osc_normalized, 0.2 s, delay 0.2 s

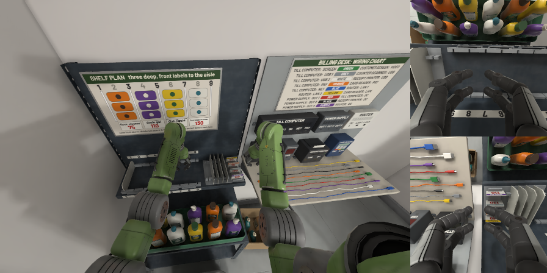R 555 -315 1112, 23 -6 -97, 1 100 -6, 20, tips 18 -18 146, 18 18 147, -18 18 147, -18 -18 147. L 604 71 1059, 1 0 -100, 1 100 0, 20, tips 19 18 146, 18 -18 146, -18 -18 146, -18 18 146. Base. Camera 119 -10 1688, 75 -8 -65, -11 -99 0

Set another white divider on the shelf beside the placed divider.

[0.000, -0.002, -0.001, 0.000, 0.000, 0.000, 0.68, 0.000, 0.000, 0.000, 0.000, 0.000, 0.000, 0.000, 0.000, 0.000, 0.000, 0.000, 0.000, -0.002, -0.339, -0.036, 0.000, 0.000, 0.000, 0.69, 0.000, 0.000, 0.000, 0.000, 0.000, 0.000, 0.000, 0.000, 0.000, 0.000, 0.000, 0.000, 0.000, 0.000, 0.000]
